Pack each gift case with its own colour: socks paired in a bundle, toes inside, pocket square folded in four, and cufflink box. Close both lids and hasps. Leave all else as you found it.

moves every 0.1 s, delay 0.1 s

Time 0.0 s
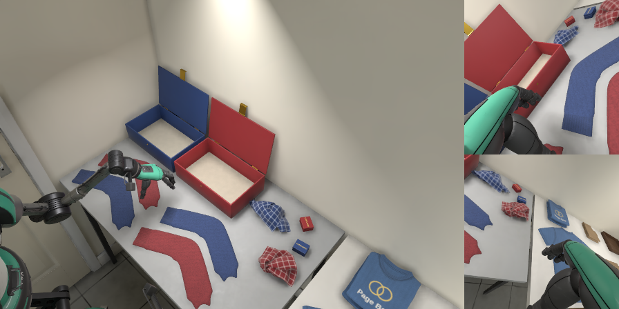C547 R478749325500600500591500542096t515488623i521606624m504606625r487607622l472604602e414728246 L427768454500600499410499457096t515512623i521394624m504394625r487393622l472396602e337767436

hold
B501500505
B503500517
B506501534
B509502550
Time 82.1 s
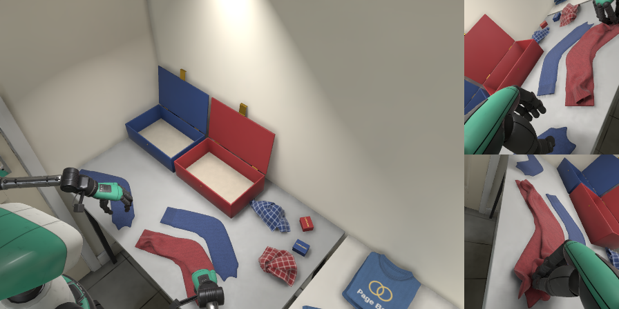C547 R471797372500600501470499595000t515540626i522548625m504550626r487547622l473549609e492731268 L393772437500600500405501470040t515480624i521425626m504425625r488425622l472423609e287715414

Rt505539481i497482491m501489494
Rt505538482
hold
Rm502488494
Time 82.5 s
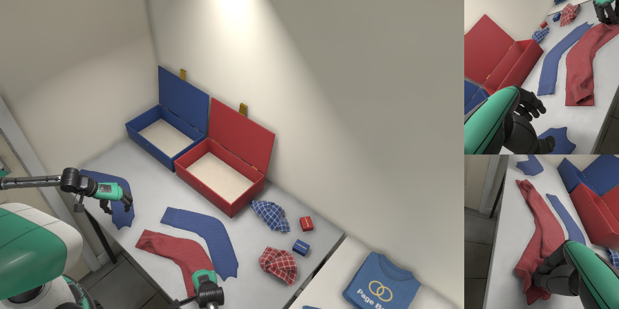C547 R471797372500600501470499595000t514545625i522549625m503551626r487547622l473549609e492731268 L393771437500600500405501470040t515480624i521425626m504425625r488425622l472423609e287715414

R501501500
hold
hold
R500502500
hold
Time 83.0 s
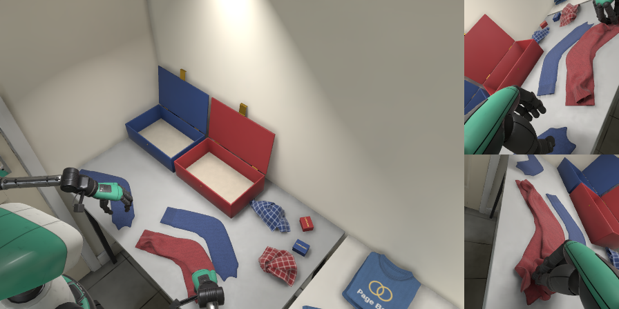C547 R471797372500600501470499595000t513547624i522550625m501551626r487547622l473549609e492731268 L393771437500600500405501470040t515480624i521425626m504425625r488425622l472423609e287715414

hold
hold
hold
R501501499
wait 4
R500499500499500500500
R500497501
R500494502498500500500
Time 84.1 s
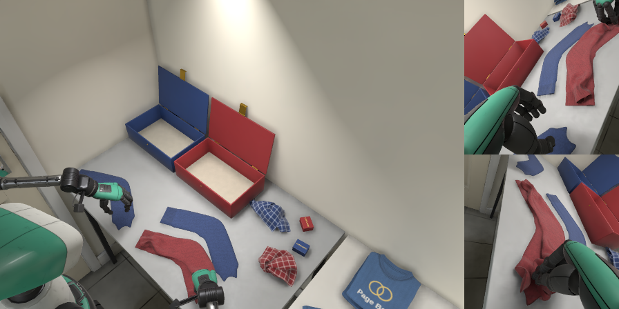C547 R471797372500600500470500595000t514547624i522550625m501551626r487547622l473549609e492731268 L393772437500600500405501470040t515480624i521425626m504425625r488425622l472423609e287715414

R500492502
R499491503498500499500
R498490503497500499500
R498490504497500499500
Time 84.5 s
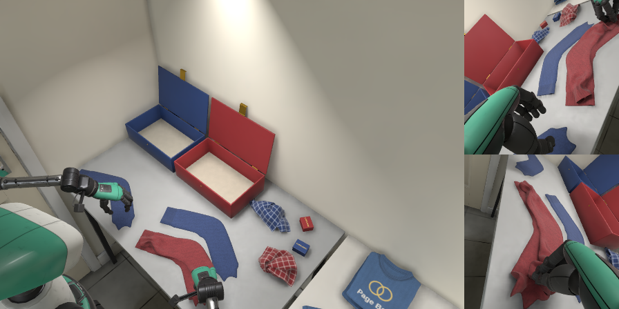C547 R471794373501600497470503595000t514547624i522550625m501551626r487547622l473549609e492731270 L394771437500600500405500470040t515480624i521425626m504425625r488425622l472423609e287715414

R499490505497500499500
R498490506496500499500
R498490507495500499500
R498491507495500499500
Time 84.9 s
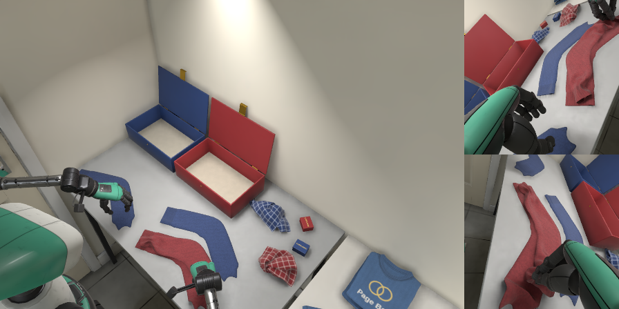C547 R471790375502600492470508595000t514547624i522550625m501551626r487547622l473549609e493732273 L394771437500600500405500470040t515480624i521425626m504425625r488425622l472423609e287715414

R497492508496500498500
R497493508496500498500
R497494507496500498500
R498495506496500499500
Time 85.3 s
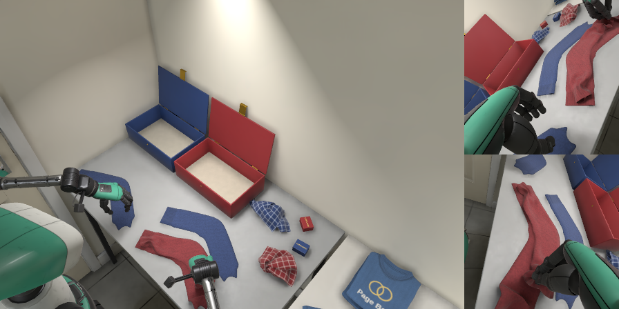C547 R470787378504599486470514594000t514547624i522550625m501551626r487547622l473549609e495733279 L394772437500600500405500470040t515480624i521425626m504425625r488425622l472423609e287715414

R499496505497500499500
hold
hold
hold
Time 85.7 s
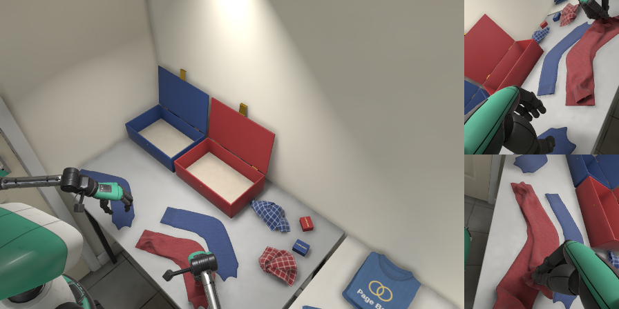C547 R469786379505598483471518594000t514547624i522550625m501551626r487547622l473549609e495734284 L394772437500600500405500470040t515480624i521425626m504425625r488425622l472423609e287715414

hold
hold
R500501500
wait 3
R498498501
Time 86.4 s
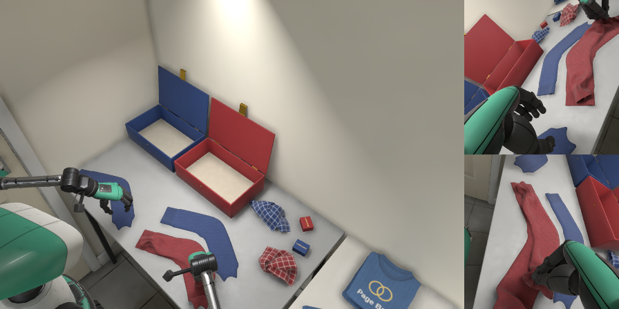C547 R469786379505598483471518594000t514547624i522550625m501551626r487547622l473549609e495734284 L394772437500600500405500470040t515480624i521425626m504425625r488425622l472423609e287715414

R497496502499500500500
R496494503498500499500
R497494504498500499500
R496493505498500499500
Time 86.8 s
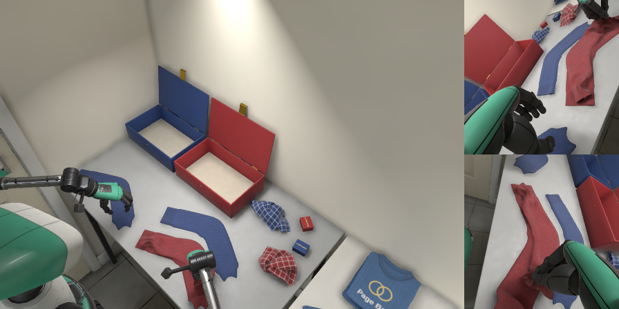C547 R468785380506598481471519594000t514547624i522550625m501551626r487547622l473549609e495734285 L394772437500600500405500470040t515480624i521425626m504425625r488425622l472423609e287715414

R496493505498500499500
R495493506497500499500
R495494507497500499500
R494494508497500499500
